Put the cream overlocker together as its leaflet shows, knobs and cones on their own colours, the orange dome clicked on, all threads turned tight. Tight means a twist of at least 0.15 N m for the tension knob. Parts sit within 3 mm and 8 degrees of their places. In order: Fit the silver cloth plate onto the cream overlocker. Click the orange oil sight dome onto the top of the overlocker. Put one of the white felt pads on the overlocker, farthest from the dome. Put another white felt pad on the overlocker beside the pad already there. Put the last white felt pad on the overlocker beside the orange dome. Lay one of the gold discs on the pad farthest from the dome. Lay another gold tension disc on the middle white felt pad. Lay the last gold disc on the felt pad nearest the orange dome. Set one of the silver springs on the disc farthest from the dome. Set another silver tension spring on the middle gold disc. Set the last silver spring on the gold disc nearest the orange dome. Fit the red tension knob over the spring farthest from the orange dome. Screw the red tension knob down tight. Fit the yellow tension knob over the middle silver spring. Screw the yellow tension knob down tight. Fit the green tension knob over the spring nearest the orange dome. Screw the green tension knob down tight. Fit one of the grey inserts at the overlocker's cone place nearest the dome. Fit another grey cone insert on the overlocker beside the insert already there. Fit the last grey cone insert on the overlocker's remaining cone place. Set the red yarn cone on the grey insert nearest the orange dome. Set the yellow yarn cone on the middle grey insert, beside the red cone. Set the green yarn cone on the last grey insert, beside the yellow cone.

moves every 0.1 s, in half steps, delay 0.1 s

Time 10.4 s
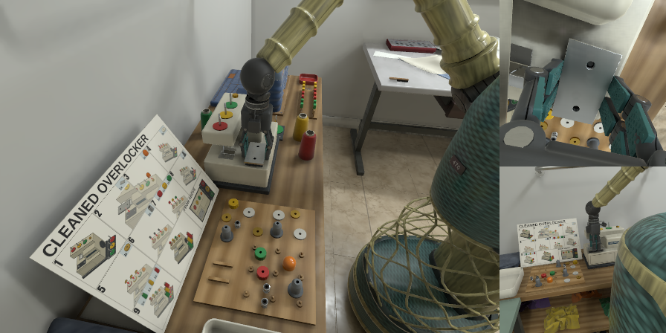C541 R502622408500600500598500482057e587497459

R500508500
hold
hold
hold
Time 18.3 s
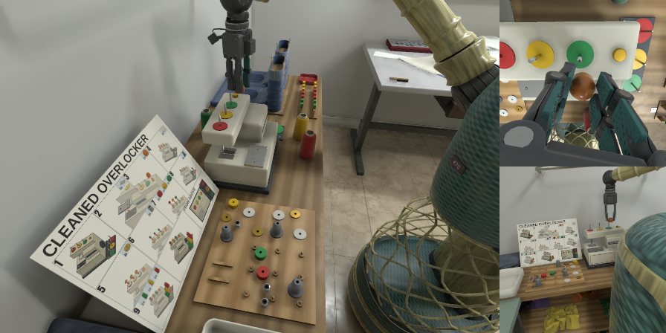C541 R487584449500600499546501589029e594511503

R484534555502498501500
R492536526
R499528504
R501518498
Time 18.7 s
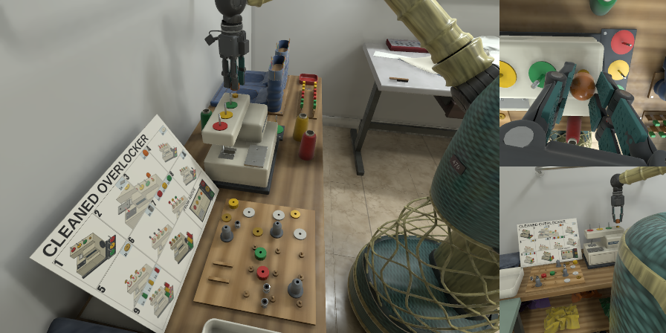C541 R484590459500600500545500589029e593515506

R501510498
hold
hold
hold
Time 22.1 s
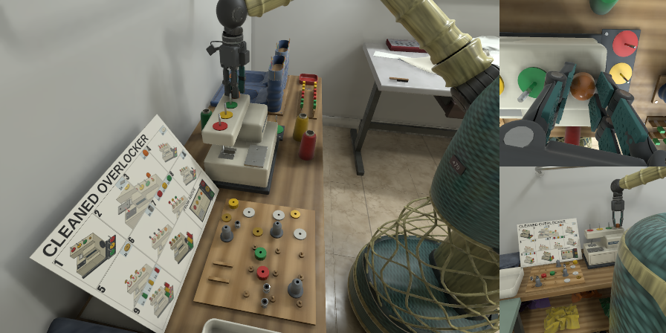C541 R484596459500600500545500589029e592516507

hold
R501496498
hold
R498492499
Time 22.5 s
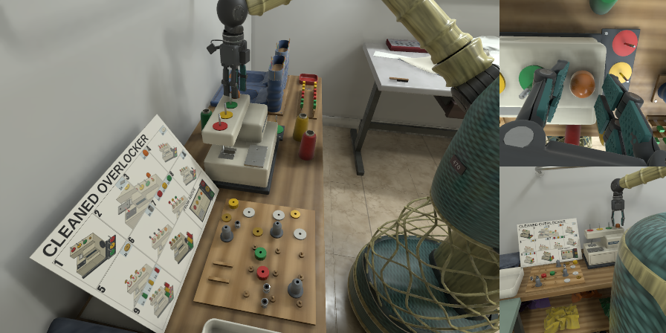C541 R484596459500600500545500589045e593516507

R501472498
R503452495e508488496
R506440487e510484492
R514446466e509478484
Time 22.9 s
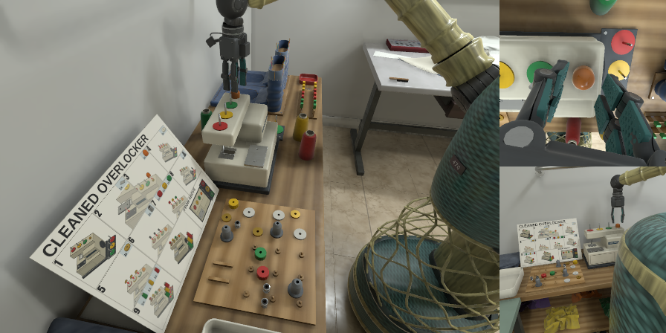C541 R485587458500600500545500589045e594513506

R526464438e506472477
R535488415e504474473
R541508404e499478470
R542526402e496482468
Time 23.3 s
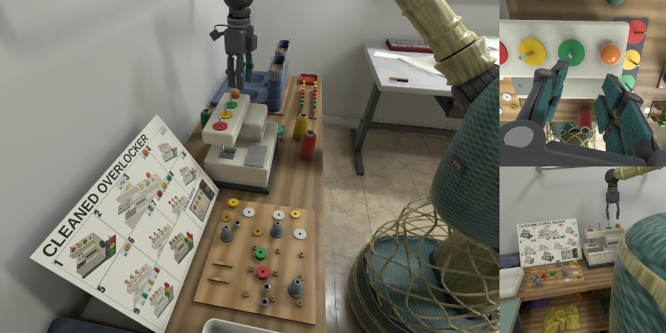C541 R492583442499600500545500589045e595508501

R542534402e491484467
R542538402e488488465
R542540402e486490461
R541544407498500499500e483492459
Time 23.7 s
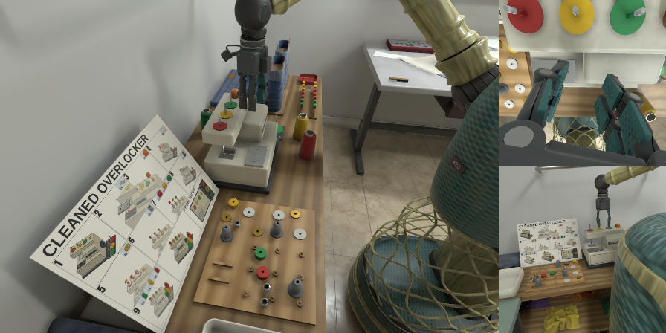C541 R501592421499600501545500589045e593505492

R540546408e481492455
R540548408e478494451
R541548407e477496450
R541548407e476498447
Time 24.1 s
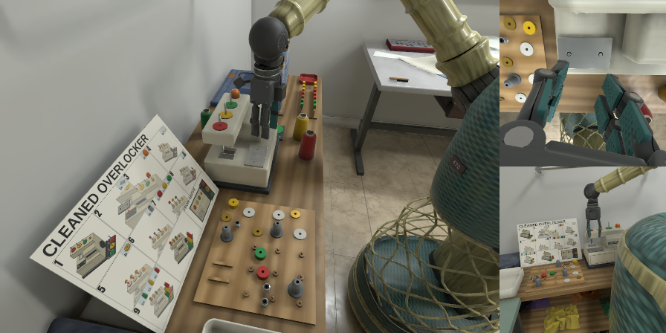C541 R510602401500600501545500589045e589503482

R540548408e475500441
R540550408e476502437
R540548408e475502434
R540548408e478504431
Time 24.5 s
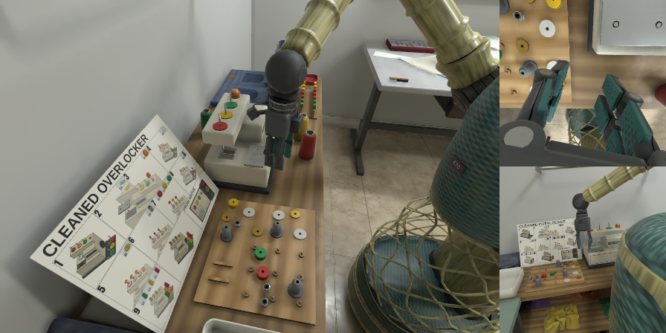C541 R518613382500600501545499589045e584503468

R539550410e477506428
R539552410e477510425
R538550412e478512423
R535548419e482514429
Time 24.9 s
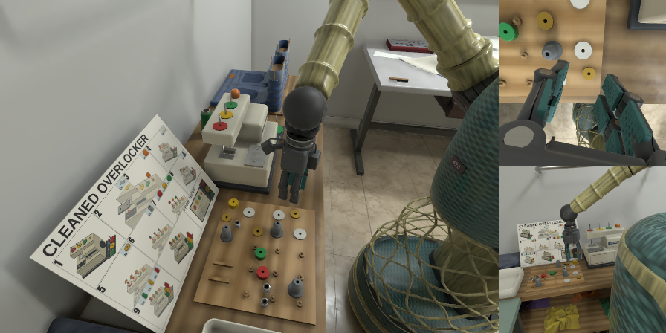C541 R527624362500600501545499589045e579504451

R529542435e484514440
R520538458
R508536481
R502528497
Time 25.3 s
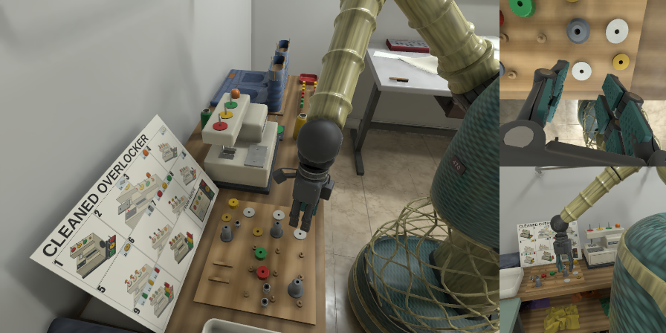C541 R531632352500600500545500589045e576507440

hold
hold
hold
R500500500
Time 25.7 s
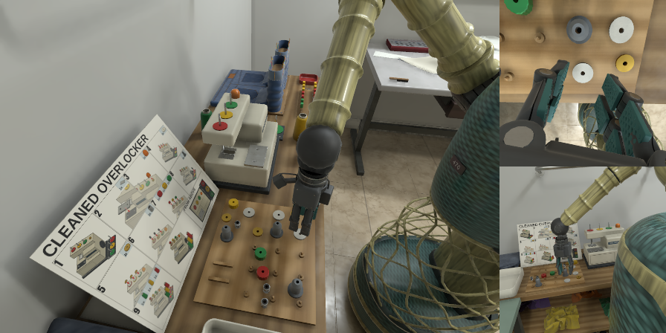C541 R531634352500600500545500589045e576508440

hold
R499502502
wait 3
R500520500
R500540500e484520491
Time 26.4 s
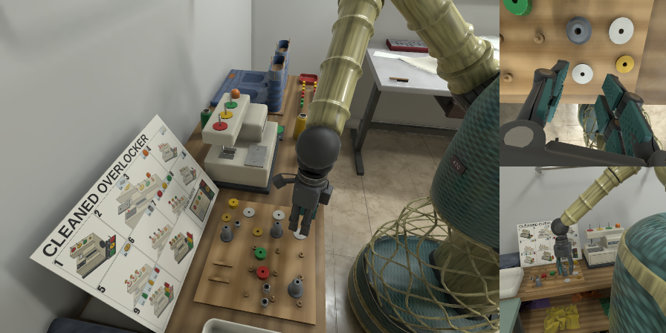C541 R531635353500600500545500589045e575508440

R501550498e481526489
R501546498
R503536500
R500524500
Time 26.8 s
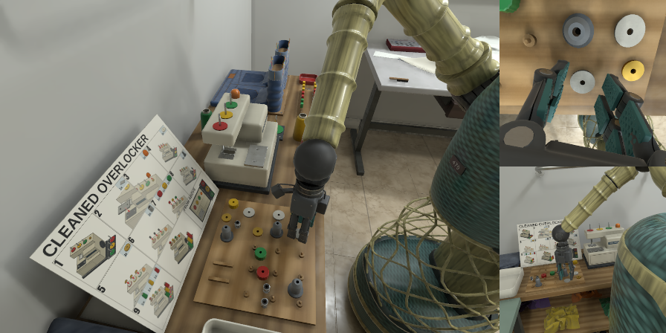C541 R531645353500600500545500589045e572513437

R499512502
hold
hold
hold
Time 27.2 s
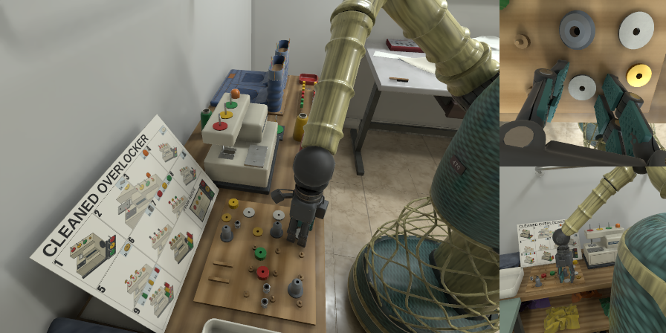C541 R531647353500600500545500589045e572514437

R500500500500500500483
hold
hold
hold
